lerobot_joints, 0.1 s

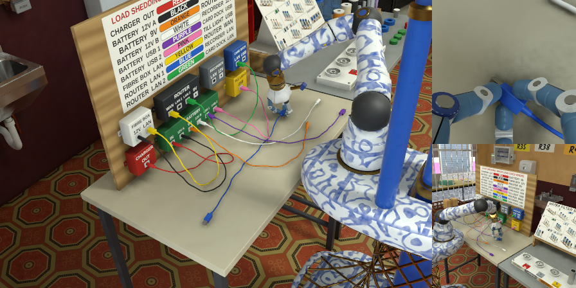R joints 69 64 71 118 88 -76 131, 456 -205 20, 4 -36 -93, -9 93 -36, 14, tips 0 -11 147, 15 9 147, -14 8 147. Torso joints 556. Base. Camera -273 1089 975, 52 -61 -60, -80 -60 -8
{"j1.pos": 69.3, "j2.pos": 64.0, "j3.pos": 71.3, "j4.pos": 117.9, "j5.pos": 88.4, "j6.pos": -75.7, "j7.pos": 131.1, "grip.pos": 10, "thumb_x.pos": 0.0, "thumb_y.pos": -11.2, "thumb_z.pos": 147.1, "index_x.pos": 15.4, "index_y.pos": 9.0, "index_z.pos": 146.7, "middle_x.pos": -14.2, "middle_y.pos": 8.2, "middle_z.pos": 147.2, "t1.pos": 555.8, "forward.pos": 0.0, "left.pos": 0.0, "turn_left.pos": 0.0}

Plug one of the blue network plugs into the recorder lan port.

{"j1.pos": 66.3, "j2.pos": 63.0, "j3.pos": 69.1, "j4.pos": 119.2, "j5.pos": 85.6, "j6.pos": -77.3, "j7.pos": 135.5, "grip.pos": 0, "thumb_x.pos": 0.0, "thumb_y.pos": -5.2, "thumb_z.pos": 143.1, "index_x.pos": 6.4, "index_y.pos": 4.0, "index_z.pos": 142.7, "middle_x.pos": -4.2, "middle_y.pos": 2.2, "middle_z.pos": 142.1, "t1.pos": 555.5, "forward.pos": 0.0, "left.pos": 0.0, "turn_left.pos": 0.0}
